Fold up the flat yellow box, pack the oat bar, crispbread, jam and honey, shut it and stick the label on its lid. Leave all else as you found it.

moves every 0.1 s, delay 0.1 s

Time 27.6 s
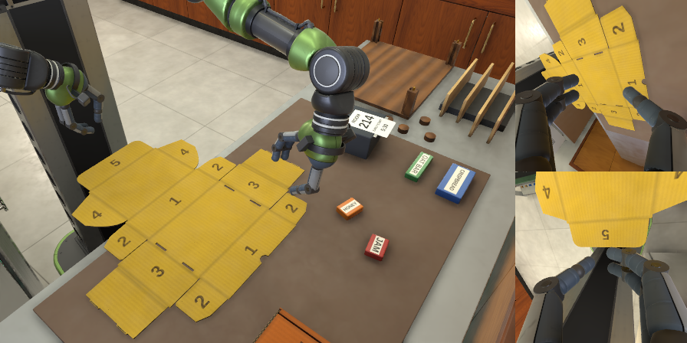C544 R403644438515597519441524423016t500483646i512516646m488516646e303568427 L516639389458587526534542416058t500538645i512463646m488463646e476564451

R500516501e501517499 L499516501e501516499
R499525501e501525500 L499525501e501523499
R500532501e502528500 L500532501e502525498
R500531501e502528500 L500530501e502525498
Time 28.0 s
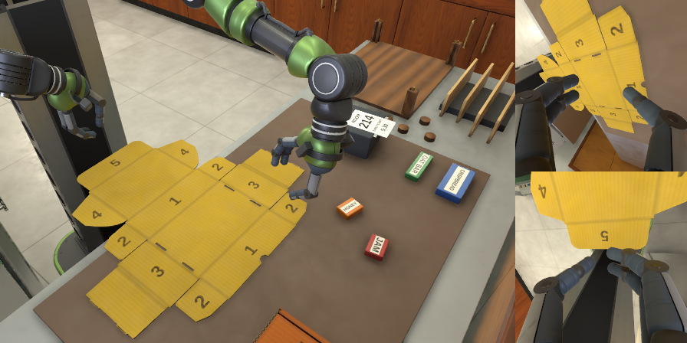C544 R403650438515597519441524423016t500483646i512516646m488516646e303574426 L516645390458587526534542416058t500538645i512463646m488463646e476570451

R500528501e501528500 L500527501e501525499
R499526501e500527500 L499525501e501526500
R499526501e500527500 L499526501e501526499
R499526501e500527500 L499525501e501526499
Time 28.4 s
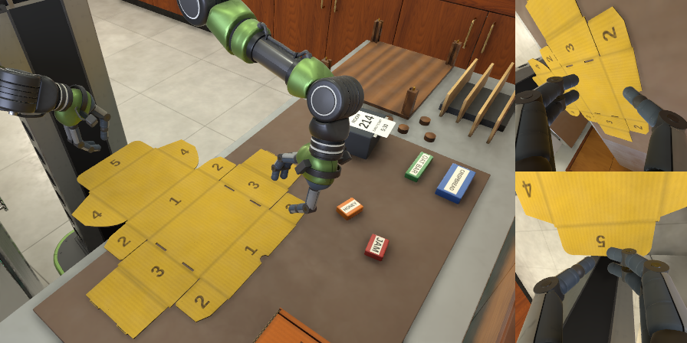C544 R403660438515597519441524423016t500483646i512516646m488516646e304583426 L516654390458587526534542416058t500538645i512463646m488463646e476579451

R499524501e500527501 L499523500e500526500
R500518500e499525501 L500518500e499527501
hold
R500504501
